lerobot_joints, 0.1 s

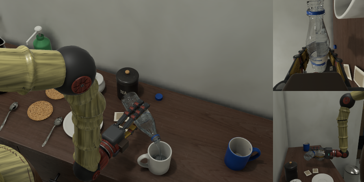R joints -9 27 80 79 -20 -95 87, 573 181 131, 87 49 -2, -1 -2 -100, 60. Torso joints 348. Camera 240 -531 1118, 27 61 -74, 92 -40 1
{"j1.pos": -8.7, "j2.pos": 27.3, "j3.pos": 79.7, "j4.pos": 79.4, "j5.pos": -20.5, "j6.pos": -95.3, "j7.pos": 86.9, "grip.pos": 46, "t1.pos": 348.5}

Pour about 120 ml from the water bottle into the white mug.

{"j1.pos": -8.7, "j2.pos": 27.3, "j3.pos": 79.7, "j4.pos": 79.4, "j5.pos": -20.5, "j6.pos": -95.8, "j7.pos": 87.4, "grip.pos": 40, "t1.pos": 348.5}
